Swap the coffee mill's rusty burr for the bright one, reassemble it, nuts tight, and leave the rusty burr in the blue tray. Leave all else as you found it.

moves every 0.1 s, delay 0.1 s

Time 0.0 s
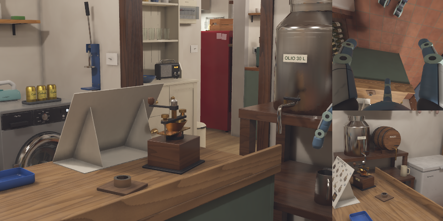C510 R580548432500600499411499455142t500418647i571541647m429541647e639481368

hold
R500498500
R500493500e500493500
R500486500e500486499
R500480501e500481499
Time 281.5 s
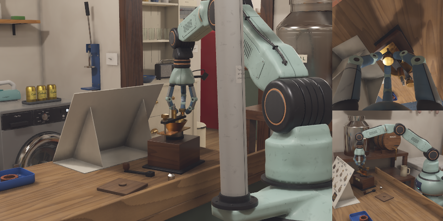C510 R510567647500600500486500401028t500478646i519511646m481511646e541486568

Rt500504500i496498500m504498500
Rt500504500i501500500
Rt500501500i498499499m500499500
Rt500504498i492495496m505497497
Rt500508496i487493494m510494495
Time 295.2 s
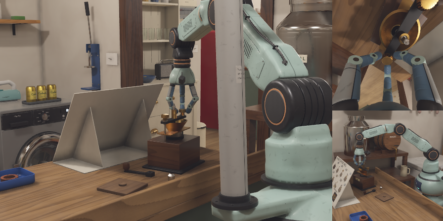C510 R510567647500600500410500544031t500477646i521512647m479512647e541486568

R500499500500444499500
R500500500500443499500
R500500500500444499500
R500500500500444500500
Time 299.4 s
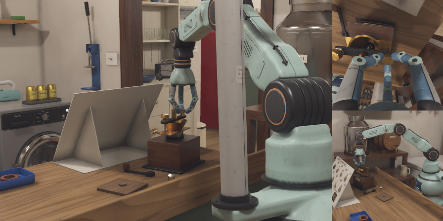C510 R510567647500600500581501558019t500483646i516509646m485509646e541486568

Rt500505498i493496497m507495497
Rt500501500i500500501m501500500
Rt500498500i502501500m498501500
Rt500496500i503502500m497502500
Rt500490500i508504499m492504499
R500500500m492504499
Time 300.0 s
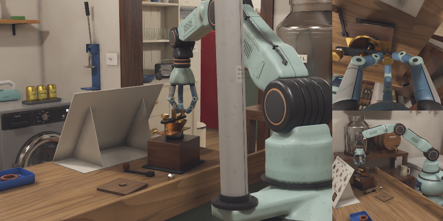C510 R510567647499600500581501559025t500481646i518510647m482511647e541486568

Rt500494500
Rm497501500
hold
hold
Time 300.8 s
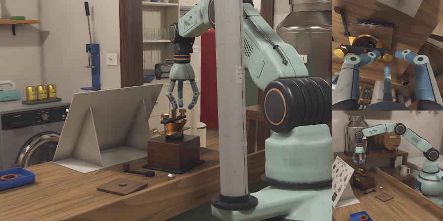C510 R510562647499600500582501557042t500472646i525514646m474515647e541485568

R502474507500521500500
R502484508500524500500
R502498506500518500500
R501507503500509500500
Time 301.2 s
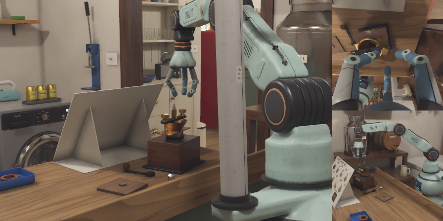C510 R510552650499600500595501530042t500472646i525514646m474515647e542486569

R500507501
hold
hold
Rt500485501i509506501m490506500
Rt500471502i519511503m481511502
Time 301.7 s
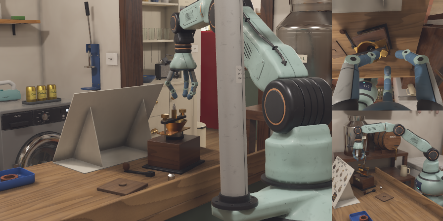C510 R511554651499600500597501526042t500472646i525514646m474515647e542487570

Rt500473501i519511502m480511502
Rt500472497i520511500m480511500
Rt500471494i520511498m480511498
Rt500472491i520511496m480512496
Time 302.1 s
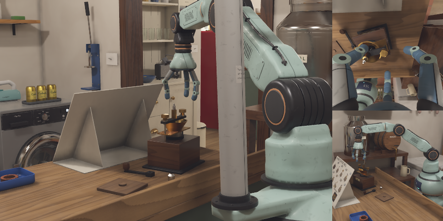C510 R511554651499600500597501526095t500439647i545526649m453527649e542487569

Rt500479492i520512494m480512494
Rt500486494i519511493m481511492
Rt500491497i519511491m481511490
Rt500493498i515509492m484509491
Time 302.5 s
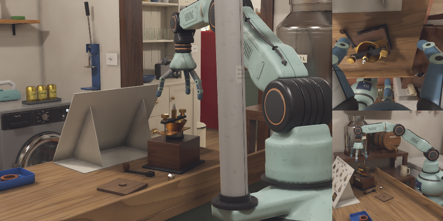C510 R511554651499600500597501526142t500408638i570540643m429541643e542487569

Rt500493497i512507493m489507493
Rt500493496i508505495m492505495
R500502500t500492494i507504496m493504496
R501509500t500490492i506503496m494503496
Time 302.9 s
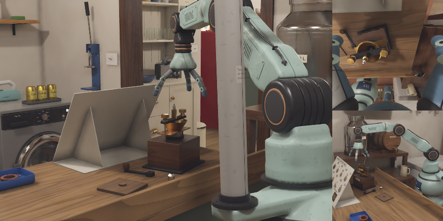C510 R511554651499600500597501526142t500398634i587550634m412551634e542487569

R501517500500500499500i506503496m494503495
R501526501i505503496m495503496
R500533501i505503496
R500536500i504503497
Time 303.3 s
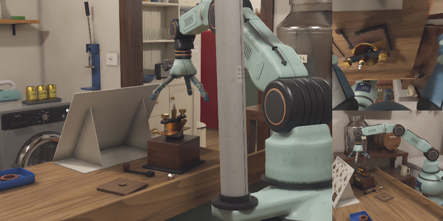C510 R511562651500600500597500526142t500389626i594554630m404556628e541489570

R500537500
R500537500
R500536500
R500532500i500500499
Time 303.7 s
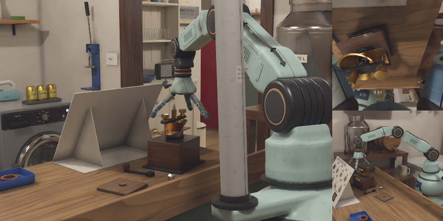C510 R511578651500600500597500526142t500388626i598557627m402557627e540493572

R500525500
R500518500i502501498
R500512500i504502495
R500510500i504502495
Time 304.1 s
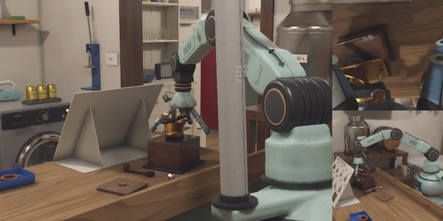C510 R511589651500600500597500525142t500388626i596556629m402557627e540497574

R500511500
R500511500i503502496
hold
hold
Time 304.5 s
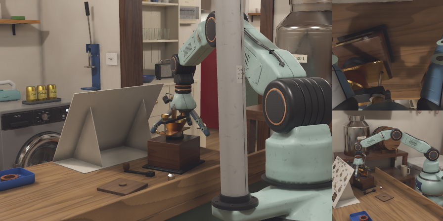C510 R511590651500600500597500526142t500388626i597556628m402557627e540497575

R500518500
R501525500500502500500
R502526500500508499500
R503525499500514499500
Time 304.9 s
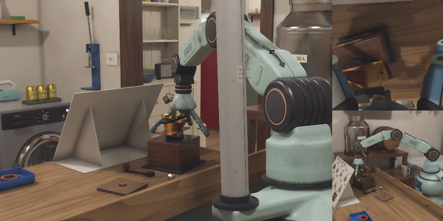C510 R511590651499600500597501523142t500388626i597556628m402557627e540498575

R503525499500517499500
R503525499501518499500
R503525499501518499500
R503525499501518499500
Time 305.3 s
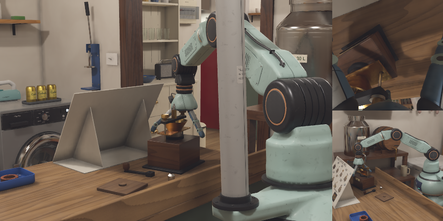C510 R512590650499600499600501498142t500388626i597556628m402557627e540498575

R503525499501518499500
R503523499501517499500
R502514499501511499500
R501504500
